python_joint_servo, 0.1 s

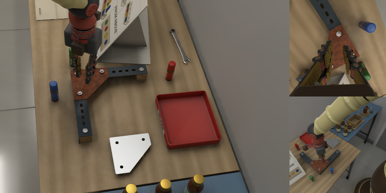R joints -52 33 -1 105 0 42 148, 397 468 123, 0 1 -100, -99 10 0, 22. Torso joints 198. Camera 634 -288 1079, -4 60 -80, 97 20 11
arm.servo_j([-0.903, 0.582, -0.015, 1.840, 0.005, 0.725, 2.576])
arm.gripper.move(0.022)
torso.move(0.198)

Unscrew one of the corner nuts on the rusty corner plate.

arm.servo_j([-0.891, 0.576, 0.013, 1.881, 0.007, 0.658, 2.565])
